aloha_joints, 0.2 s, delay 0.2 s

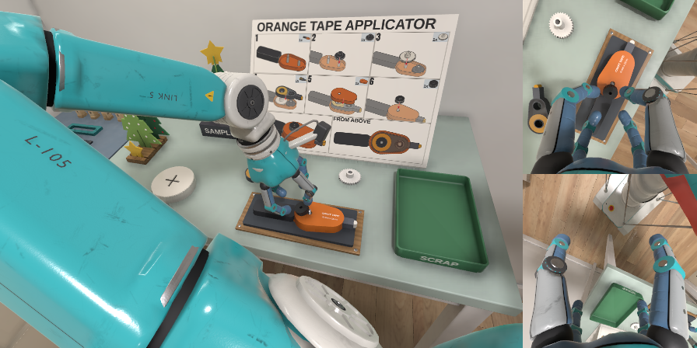R joints 108 21 -68 107 106 -90 19, 286 43 152, 0 0 -100, 0 100 0, 126, tips 0 -73 123, 72 0 123, 0 72 123, -72 0 123. L joints 40 129 -56 132 -56 43 -84, 305 440 82, 22 -24 -95, -8 -97 23, 40, tips 0 27 123, 27 0 123, 0 -27 123, -27 0 123. Torso joints 353. Camera 17 249 465, 55 49 -68, 57 -81 -12
[0.690, 2.256, -0.971, 2.298, -0.973, 0.754, -1.469, 0.32, 0.000, 0.027, 0.123, 0.027, 0.000, 0.123, 0.000, -0.027, 0.123, -0.027, 0.000, 0.123, 1.892, 0.372, -1.195, 1.868, 1.849, -1.572, 0.333, 1.00, 0.000, -0.073, 0.123, 0.072, 0.000, 0.123, 0.000, 0.072, 0.123, -0.072, 0.000, 0.123, 0.353]

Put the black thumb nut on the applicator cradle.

[0.676, 2.235, -0.973, 2.297, -0.993, 0.738, -1.459, 0.32, 0.000, 0.027, 0.123, 0.027, 0.000, 0.123, 0.000, -0.027, 0.123, -0.027, 0.000, 0.123, 1.892, 0.372, -1.196, 1.867, 1.849, -1.572, 0.332, 1.00, 0.000, -0.073, 0.123, 0.072, 0.000, 0.123, 0.000, 0.072, 0.123, -0.072, 0.000, 0.123, 0.353]
